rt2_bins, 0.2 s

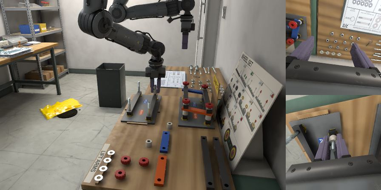R 161 52 858, 0 0 -100, 100 2 0, 21. L 292 262 1049, 0 0 -100, 0 100 0, 94. Base. Camera 298 -998 1267, -17 91 -38, 98 19 -1

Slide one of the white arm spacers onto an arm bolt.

0 128 128 120 127 128 128 164 128 128 128 128 128 128 0 128 128 128
